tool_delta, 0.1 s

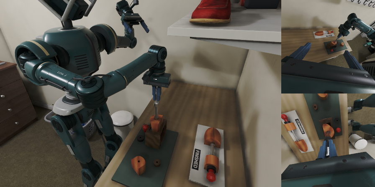R 64 413 651, 1 100 0, -93 1 38, 7. L -13 177 994, 47 56 -68, -78 -10 -62, 110. Base. Camera 686, -1 51 86, 100 3 0

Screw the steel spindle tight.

R499500499502499497531 L500500500
